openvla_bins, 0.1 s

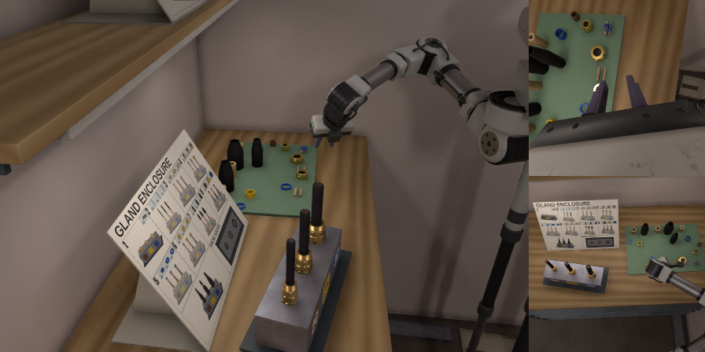R 177 -99 1356, -10 43 90, 98 -10 16, 34. Base. Camera 708, -1 -87 -49

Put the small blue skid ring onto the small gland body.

126 121 144 129 133 132 78 128 128 128
